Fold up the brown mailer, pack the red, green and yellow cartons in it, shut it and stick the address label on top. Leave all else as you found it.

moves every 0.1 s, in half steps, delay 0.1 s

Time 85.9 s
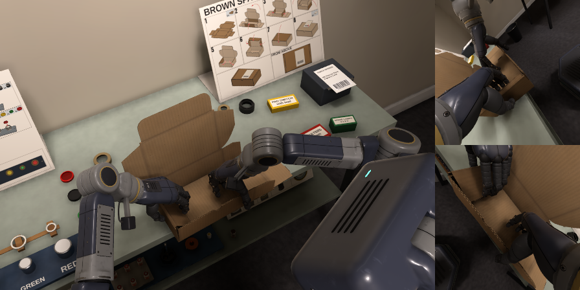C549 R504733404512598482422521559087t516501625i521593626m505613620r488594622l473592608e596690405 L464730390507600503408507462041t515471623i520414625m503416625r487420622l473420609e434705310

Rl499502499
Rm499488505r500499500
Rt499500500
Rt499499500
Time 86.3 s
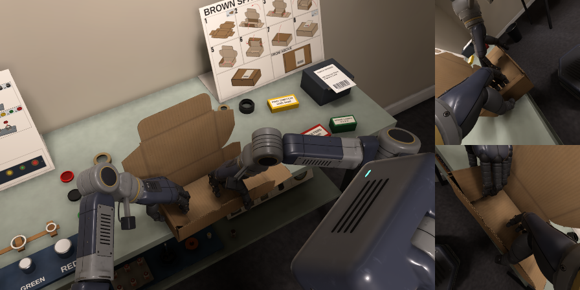C549 R504733404512598482422521559087t515500625i521593626m505613620r488593622l473590609e596690405 L464730390507600503408507462041t515471623i520414625m503416625r487420622l473420609e434705310

L502506498
L504506500
L506506501t500497499r500501500
L504506500
hold
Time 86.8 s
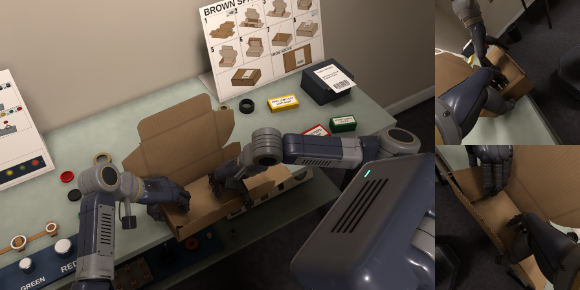C549 R504733404512598482422521559089t515499624i521593626m505613620r488593622l473590609e596690405 L465730391506600503408507462042t515473623i520416625m504417625r487421622l473420609e434705310

Lr500501500
hold
hold
L500504498
L498502496
hold
Lm500501500r500501500
R513534490486500484500 Li501504500
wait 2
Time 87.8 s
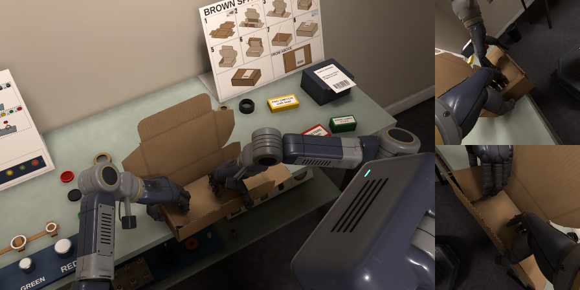C549 R504733404513598483422521559089t515499624i521593626m505613620r488593622l473590609e596690405 L464730390506600503408507462042t515472623i520415625m503416625r487421622l473420609e434705310

L498504498
L498506496
L498508496
L498510496
hold
Lt500497500
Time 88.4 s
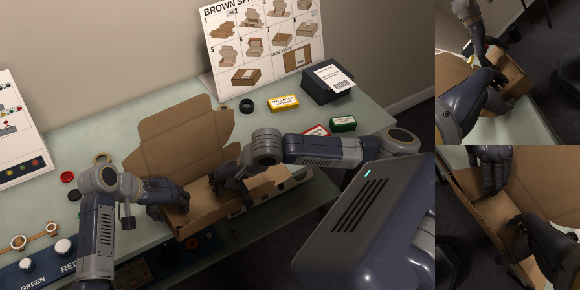C549 R504733404513598483422521559089t515499624i521593626m505613620r488593622l473590609e596690405 L464731390507600503408507462041t515471623i520415625m503416625r487421622l473420609e434705310

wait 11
L498510496
L498514496
L498516498
L498516498
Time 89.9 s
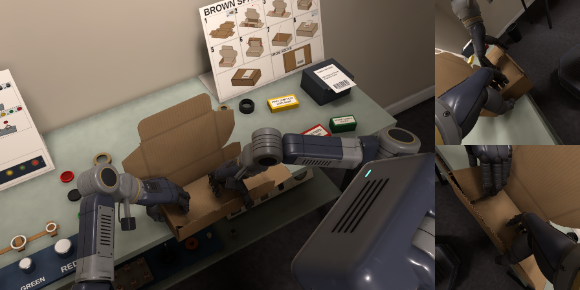C549 R504733404513598483422521559089t515499624i521593626m505613620r488593622l473590609e596690405 L464731390507600504408508462041t515471623i520415625m503416625r487421622l473420609e434705310

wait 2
L498512496
L498508496
L498506498t501497499
L500506498i501505501
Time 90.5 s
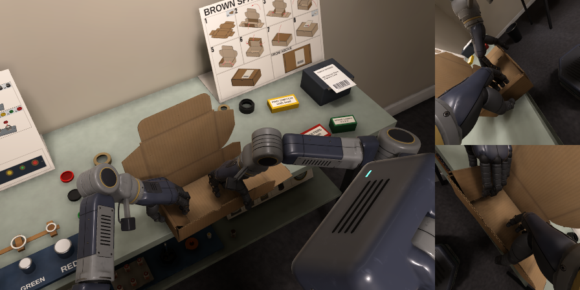C549 R504733404513598483422521559089t515499624i521593626m505613620r488593622l473590609e596690405 L464731390507600503408508462041t515471623i520414625m503416625r487421622l473420609e434705310

hold
L498506496
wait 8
Lt500497499
hold
hold
L500508498
L500510498
L498512498
L498514498i501505500
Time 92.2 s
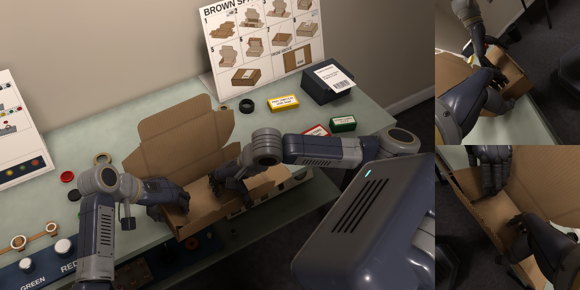C549 R504733404513598483422521559089t515499624i521593626m505613620r488593622l473590609e596690405 L464731390507600503408508462041t516471623i521414625m503416625r487421622l473421609e434705310

hold
L498514496
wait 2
R513518490m499491504 Lt499498500
R513504488t500499500i500502500r500502500l499505498
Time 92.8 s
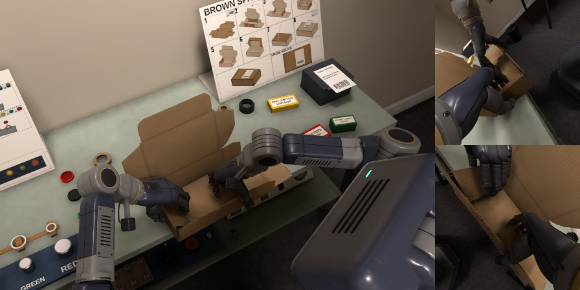C549 R504733403513598482422521559089t515499624i521593626m505614620r488593622l473590609e596690406 L464731390507600504408508462041t516471623i521414625m503416625r487421622l473420609e435706310

R511490491t500496500i500505500m499489504r500505500l500507497
R511474493t500495500i500506500m499488504r500507500e487476508 L500512496
R508448497t500496500m500491503r500506500l500507497e495464511
R506430503l499506497e493458511
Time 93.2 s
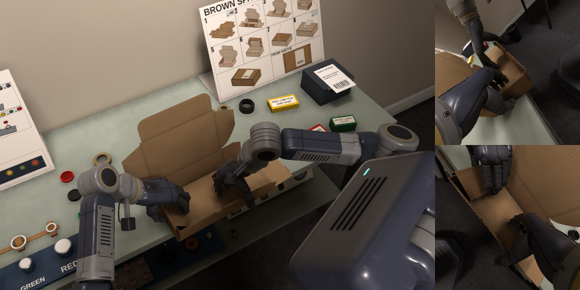C549 R506730402518596478423528558091t515496624i521598626m504605624r488597622l473594607e595687406 L464731390507600503408508462041t515471623i521414625m504416625r487421622l473421609e435706310

R507424505m500497501e493460509
R507428505e493462507
R504456501
R502486500l499504498
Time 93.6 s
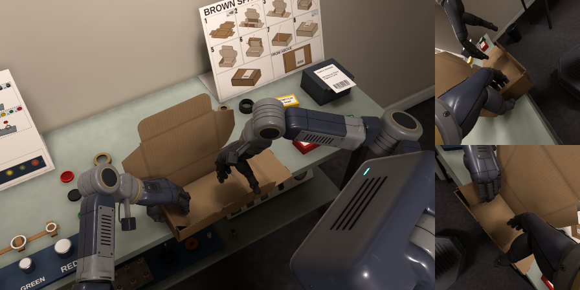C549 R508712403519595477424529558091t515494624i521600626m504600626r488600622l473596606e594678409 L464731390507600503408508462041t515472623i521414625m504416625r487421622l473420609e435706310

hold
hold
hold
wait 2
R501502496
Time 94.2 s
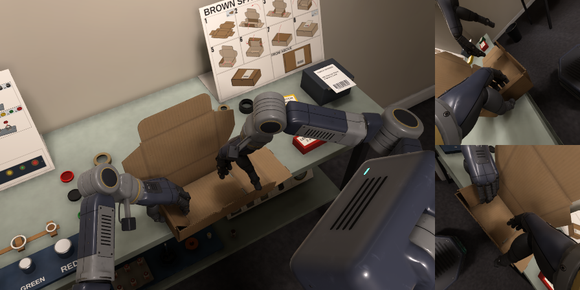C549 R508712403519595476424530558091t515494624i521600626m504600626r488600622l473598606e593677409 L464731390507600503408508462041t515472623i521414625m504416625r487421622l473420609e435706310

hold
hold
hold
R530494530494494515500
R560488563487490528500
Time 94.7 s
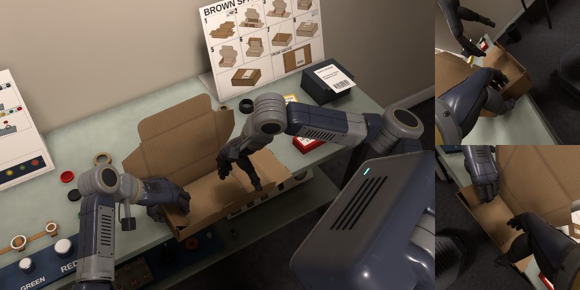C549 R508712403519595476424530558091t515494624i521600626m504600626r488600622l473598606e594678409 L464731390507600503408508462041t515472623i521414625m504416625r487421622l473420609e435706310

R576486573484488532500 Lt501497499
R573486571484488532500e576548460
R568490572486488532500e554540465
R557496571486488532500e529540472
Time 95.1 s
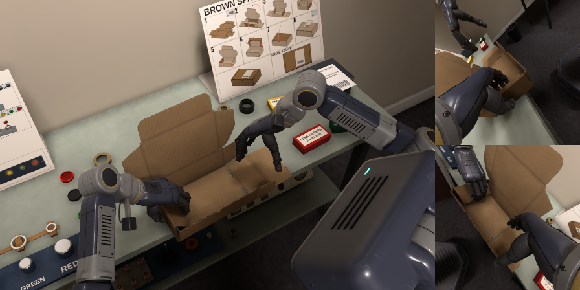C549 R524709420497594465413515547091t515494624i521600626m504600626r488600622l473598606e615691399 L464732390507600503408508462042t516472623i521414625m504416625r487421622l473420609e435706309

R535512572484486534500e498540484
R511528573482486536500e473536497 L498510496
R497538569484486536500e455528508
R490542568484486534500e441514515
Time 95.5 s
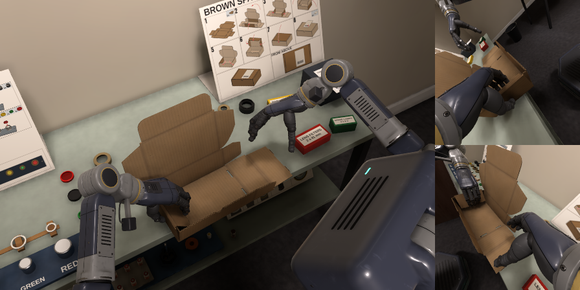C549 R529712436477585452407495537091t515494624i521600626m504600626r488600622l473598606e611699398 L464732390507600503408507462042t516472623i521414625m504416625r487421622l473420609e435706310

R489538558486488530500e438498522
R490530548489492526500
R491526541493492521500
R481528523494494517500
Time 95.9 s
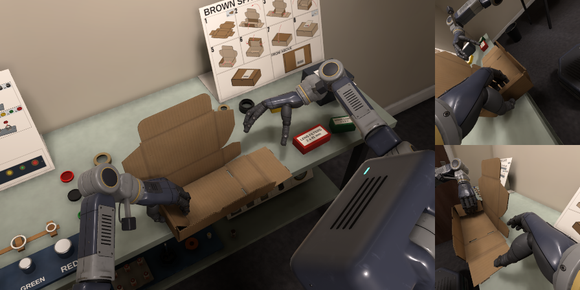C549 R527719448464572441407477530091t515494624i521600626m504600626r488600622l473598606e597697403 L464732390507600503408507462042t516472623i521414625m504416625r487421622l473420609e435706310

R464528499495496511500
R453526480497498504500
R445524467
R449520460
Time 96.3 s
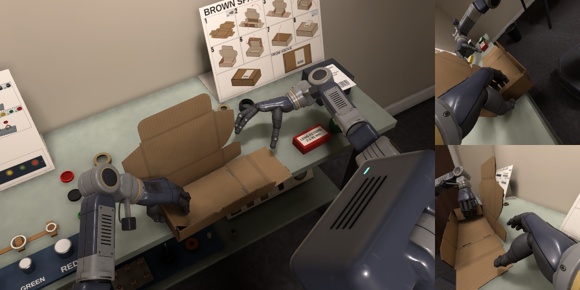C549 R520725448460567437408472528091t515494624i521600626m504600626r488600622l473598606e590698403 L464732390507600503408507462042t516472623i521414625m504416625r487421622l473420609e435706310

R455516461
R461512465e502524486
R467510464e504522487
R478512472e503518490
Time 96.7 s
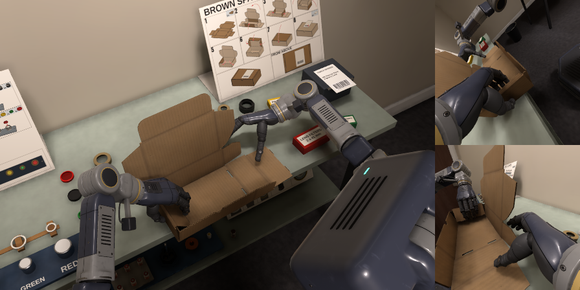C549 R509729440461567437408472528091t515494624i521600626m504600626r488600622l473598606e591705400 L464732390507600503408507462042t516472623i521414625m504416625r487421622l473420609e435706310

R490516487e497510494
R497520494e494506497
R498522496e494504497
R500520496
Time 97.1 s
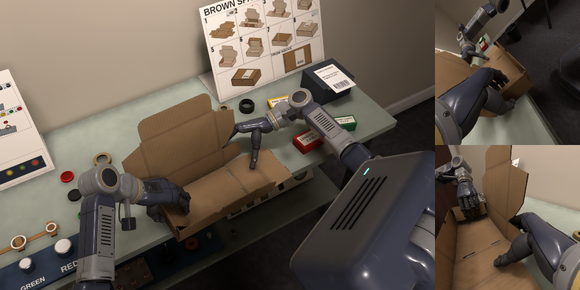C549 R506732436460567437408472528091t516494625i521600626m504600626r488600622l473598606e591708398 L464732390507600503408507462042t516472623i521414625m504416625r487421622l473421609e435706310

hold
Rt493499500
Rt491498499
Rt490498499
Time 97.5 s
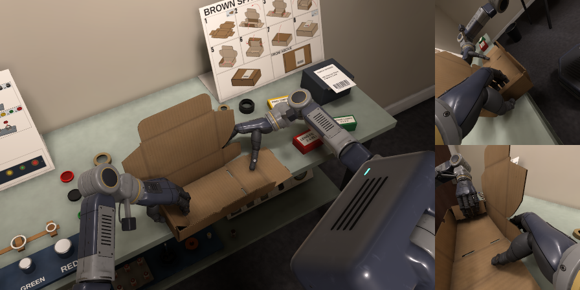C549 R507733437461567437408473528090t521495625i521600626m504600626r488600622l473598606e590707398 L464732390507600503408507462042t516472623i521414625m504416625r487421622l473420609e435706310

R497512494502498504500t489497498
R497512494502492504500
R497512492500490502500t486498498
R497512492500490502500t485498498
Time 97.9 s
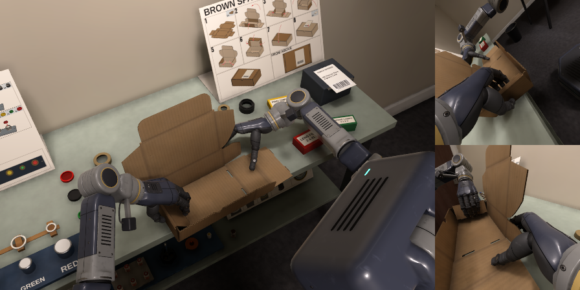C549 R506733436464567436407473524091t522494625i521600626m504600626r488600622l473598606e588705400 L464732390507600503408507462042t516472623i521414625m504416625r487421622l473420609e435706310

R497510492502490504500t484498498
R499512494502492504500t483498498
R499512494502492504500t482499498 Li499505500m501502500
R499512494502492504500t481499498
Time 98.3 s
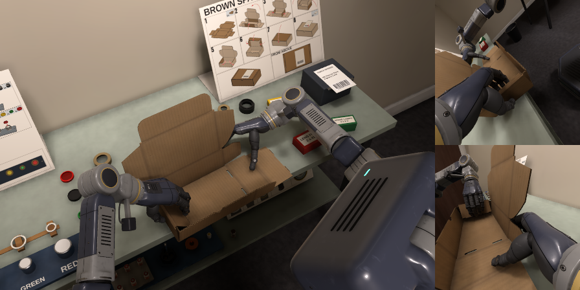C549 R506733435467567433406473519091t521494624i521600626m504600626r488600622l473598606e585703401 L464732390507600503408507462041t516471623i521414625m504416625r487421622l473420609e435706310

R499512494502492504500t480499498
Rt479499498i501500500
Rt477499497i502499500
hold
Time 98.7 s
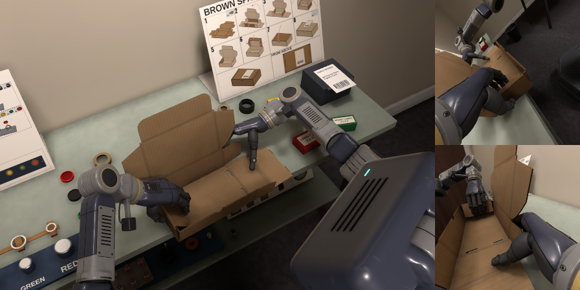C549 R506733435470567432405473515091t521494625i520601625m504600626r488600622l473598606e582702402 L464732390507600503408507462041t516471623i521414625m504416625r487421622l473420609e435706310

Rt477498496
R504510500502506504500t476499496i503499500
R505504505502516504500t475499496i503498500
R507496509504520503500t475500496
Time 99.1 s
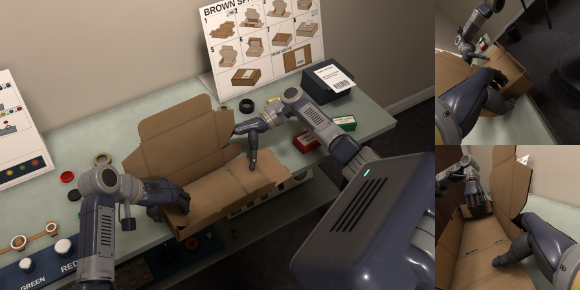C549 R506732435466567434406474521092t517493624i522600625m504600626r488600622l473598605e586704400 L464732390507600503408508462041t516471623i521414625m504416625r487421622l473420609e435706310

R507484509504518503500t476500496
R514482514504512498500t481500496i499501500
R525488525504508485500t490500498
R530490527505508477500t501499500
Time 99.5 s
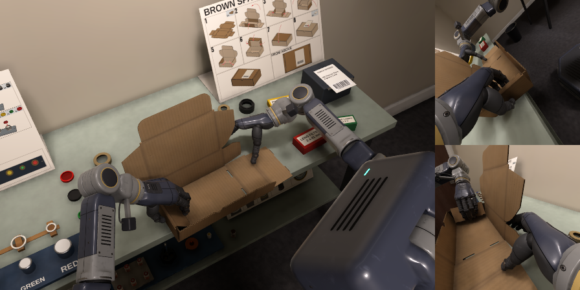C549 R508729439462569439408476530091t495493621i522600625m504600626r488600622l472599605e591707399 L464732390507600503408507462041t516471623i521414625m504416625r487421622l473421609e435706310

R527488521503510473500t516500503i499500500e520466514 Lt499497499
R524488513500514472500t519501503
R519488506498516470500
R516488498498518468500t507500501
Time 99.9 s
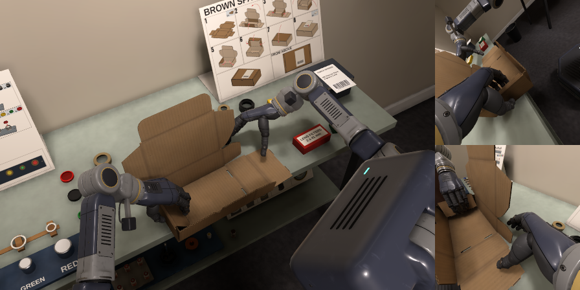C549 R515727443474578443408499540091t512494624i521600625m504600626r488600622l472599605e597699402 L464732390507600503408507462042t516472623i521414625m504416625r487421622l473420609e435706310

R514488496498520468500
R510490497497516478500
R503496496499506490500
hold
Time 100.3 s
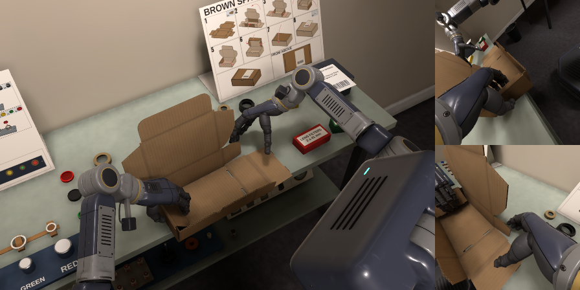C549 R517725443480580444414514550092t515493624i521600625m504600626r488600622l472599605e600696403 L464732390507600503408507462042t515472623i521414625m504416625r487421622l473420609e435706310

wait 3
R500498498
hold
hold
R500498498
Rt500499500i500502500
Rt500491498i500511496m500506498r500503499
Rt499482492i500517491m500517492r500510495l499507496
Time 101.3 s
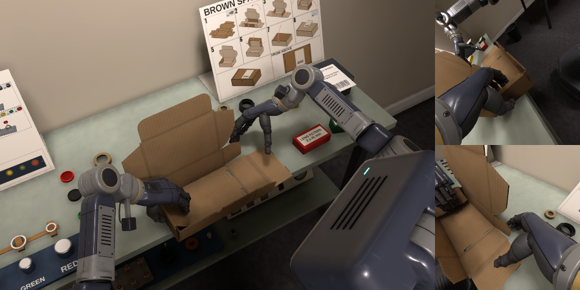C549 R517725443481581444414514549096t515491624i521604624m504601625r488601622l472599605e600696403 L464732390507600503408507462042t515472623i521414625m504416625r487421622l473420609e435706310

Rt500476486i500524485m500520489r500522489l499513492
Rt500479486i500516489m500520488r500524486l498521484
Rt498488489i500513490r500516490l498520482
Rt501495494m500510493r500509493l498513487
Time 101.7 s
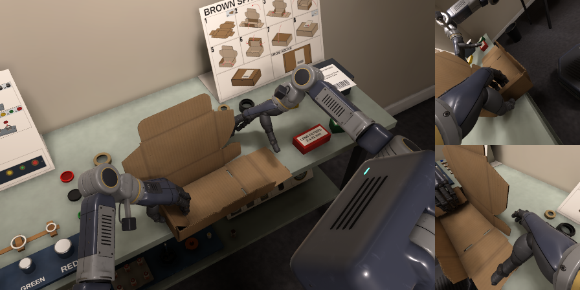C549 R517725443481581444414514549096t514465609i521626610m504625612r488626608l471619591e600696403 L464732390507600503408507462042t515472623i521414625m504416625r487421622l473420609e435706310

Rr500505496l499506493
Ri500501499
R502502486498504498500
R510508465498512496500
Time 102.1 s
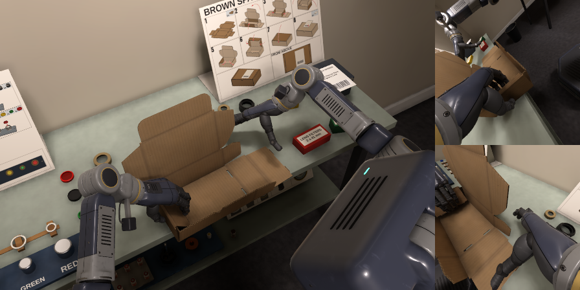C549 R517725442481581444414514550096t516464606i521630607m504631608r488630605l469625584e600696403 L464732390507600503408507462042t515472623i521414625m504416625r487421622l473420609e435706310

R514510452498516496500e547526474
R514508452498516496500e545522474
R511504456498514496500e535520475
R507502461498512498500e530518478 Lt501496500i501505501m500501501
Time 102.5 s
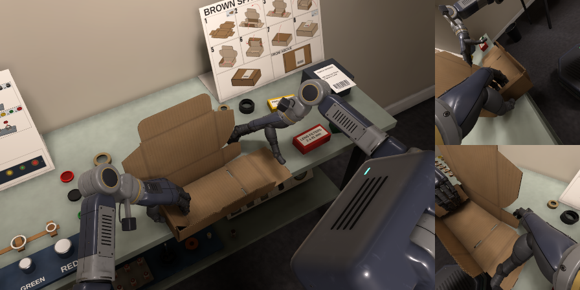C549 R520728433477580445421518559096t516464606i521630607m504631608r488631605l469625584e609701398 L464732390507600503408507462042t515472623i520414625m504416625r487421622l473420609e435706310

R505500463498512500500
R505500463500510502500
R502502469502512502500
R497506478506516503500 Lt500494499i500506500m499503500
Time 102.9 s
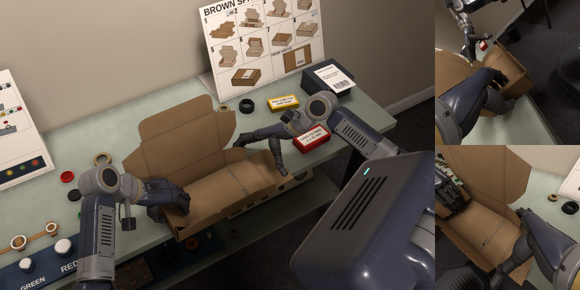C549 R521728425470580448428517567096t516464606i521631606m504631608r488631605l469625584e617706391 L464732390506600503408507462043t516472624i521414626m504416626r487421622l473420609e435706310

R492508485509516507500i501499501
R490508487511516509500 Lt500491498i500506500
R490508487511516507500i501498502
R490508487511518507500 Lt501489497i500507499m500503499
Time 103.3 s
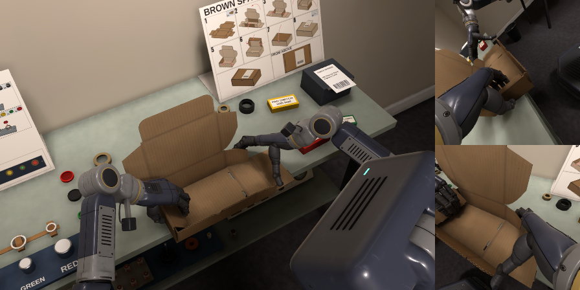C549 R519730423461581457436509576096t516464606i521631606m504631608r488631605l469625584e619711386 L464732390506600503408507462042t516472624i522415626m503416626r487421622l473420609e435706310

R490510487511518507500
R488512485509516507500t499501501i500498501 Lt501487496i499508499r500502500
R489514489507512505500i500498501e501522476
R489514491504506503500e500512486 Lt501484495i499508500
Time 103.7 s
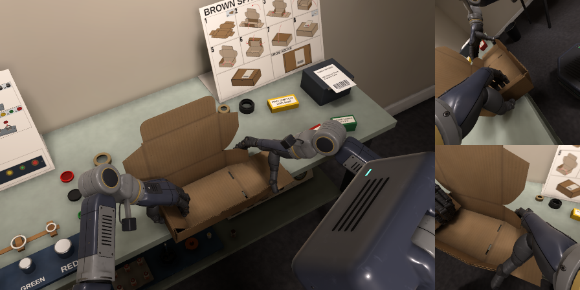C549 R518730421451582469446500584096t514463605i522629607m504631608r488631605l469625584e621716379 L464732390506600503408506462041t516472623i521416625m503417626r487421621l473420609e435706310

Lt501483495i500509500m501503500
Rt502501502 Lt502482495
Li500510500m500504500r500503500
R493508495i499499501 Lt502480494
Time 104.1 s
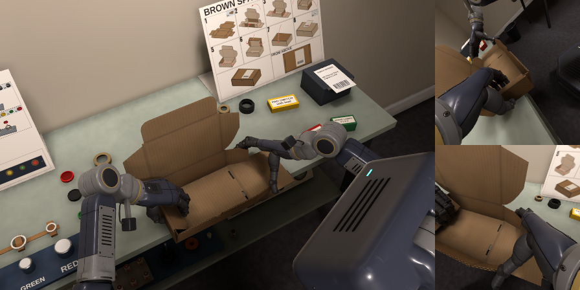C549 R518730421451581469446500584096t514463606i521629607m504631608r488631605l469625584e621716379 L464732390506600503408506462040t516472623i522416625m504417626r487420622l473420609e435706310

R498498496t502501501 Lt501479493i499511499m500504499
R500488500 Lt502478493i499512499r500504500
R504480501t503501500 Lt502478492i499513499m500505499
R506482501i501500500 Lt502477492i499514499m500506499
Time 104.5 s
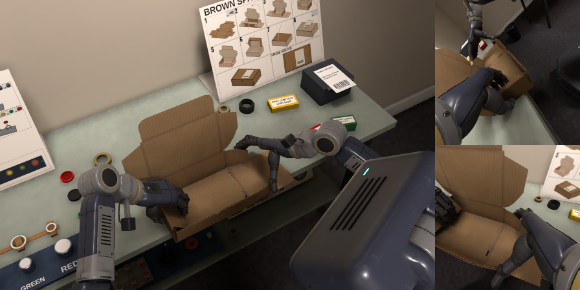C549 R518727422451582469447500585096t516464606i520629607m504631608r488631605l469625584e621716380 L463732390506600502408506462039t516470623i521416625m504417626r487420622l473420609e434706310

Rt501500500
R502496500t499499500 Lt503476491i500515499m501507499r500505499
Lt503475490i500516499
Lt503474490
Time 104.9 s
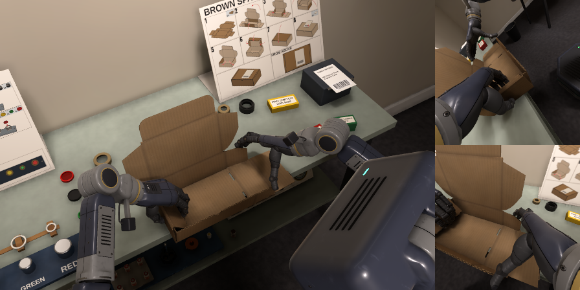C549 R518726422450582470447499585096t516464607i521630607m504631608r488631605l469625584e622715379 L464732390506600502408506462039t515470623i521416625m504417626r487421622l473420609e434706310

Lt503473489i499517498m500508499
hold
R504500500 Lt504471488i499518498r501505500
hold
R502500500 Lt504469487i499519498m500509498
Lt504468486i499520498r500506499
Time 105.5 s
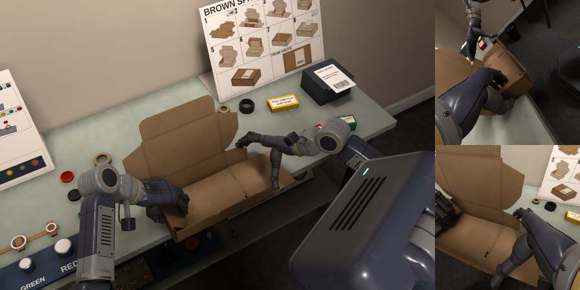C549 R519726422450582470447499585096t515464607i521630607m504631608r488631605l469625584e622715379 L464732390506600502408506462038t515470623i521416625m504417626r487421622l473420609e435706310

hold
R500498502500498498500t500504504i500495505m500495505r500495504l501496505
R504490516493492495500t500512509i500488510m500488510r500488510l502490511
R506484530487488492500t500512509i500487510m500487510r500488510l502489511
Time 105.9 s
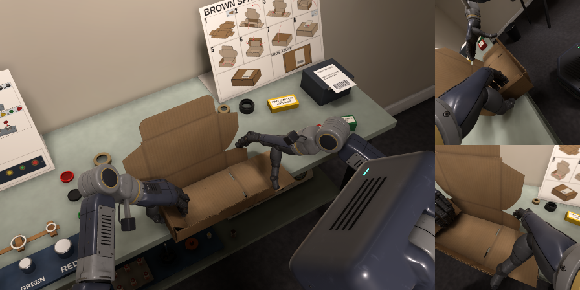C549 R519725424453582467445501583096t515468611i522626611m504626613r488626609l470621589e622713382 L464732390506600502408506462038t515470623i521416625m503418626r487421622l473420609e435706310

R500486534487486490500t500510507i499485510m500502498r500488509l502489510
R494492535487484492500t500506503i499498500m500507493r500489507l501495504
R494496531487484494500t500504502m500508493r500494503l500495503
R495502525489486491500t500504502i500505496r500496502l500496503
